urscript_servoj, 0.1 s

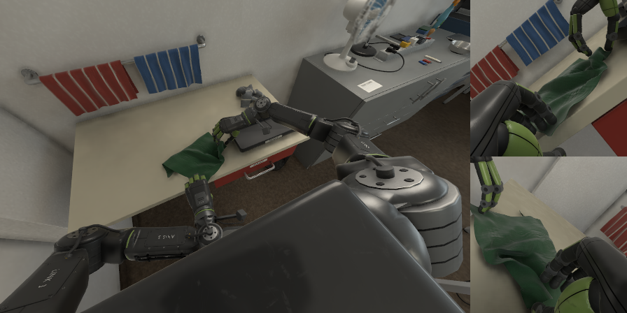R joints 42 47 -54 79 123 -57 -82, 487 -165 806, 7 42 -91, 14 90 42, 25, tips 15 27 124, 21 67 126, 4 67 126, -12 67 121, -27 70 109. L joints 43 15 -112 116 -36 -105 100, 344 -22 781, 58 -5 -82, -81 7 -58, 29, tips 15 -25 124, 21 -69 125, 4 -69 125, -13 -69 121, -28 -71 110. Torso joints 393. Base. Head -26 57. Camera 85 -32 1348, 48 -23 -84, -44 -90 0
servoj([0.7385, 0.8246, -0.9446, 1.3759, 2.1402, -1.0026, -1.4268]) # right
rq_move(188) # right
set_thumb([0.015, 0.027, 0.124]) # right
set_index([0.021, 0.067, 0.126]) # right
set_middle([0.004, 0.067, 0.126]) # right
set_ring([-0.012, 0.067, 0.121]) # right
set_little([-0.027, 0.070, 0.109]) # right
servoj([0.7541, 0.2647, -1.9493, 2.0248, -0.6260, -1.8371, 1.7416]) # left
rq_move(178) # left
set_thumb([0.015, -0.025, 0.124]) # left
set_index([0.021, -0.069, 0.125]) # left
set_middle([0.004, -0.069, 0.125]) # left
set_ring([-0.013, -0.069, 0.121]) # left
set_little([-0.028, -0.071, 0.110]) # left
set_torso([0.393])
set_base([0.000, 0.000, 0.0000])
set_head([-0.4504, 1.0008])

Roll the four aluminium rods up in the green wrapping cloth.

servoj([0.7387, 0.8245, -0.9452, 1.3769, 2.1396, -1.0015, -1.4253]) # right
set_little([-0.027, 0.071, 0.109]) # right
servoj([0.7532, 0.2662, -1.9492, 2.0236, -0.6255, -1.8340, 1.7432]) # left
rq_move(177) # left
set_base([0.000, 0.000, -0.0001])
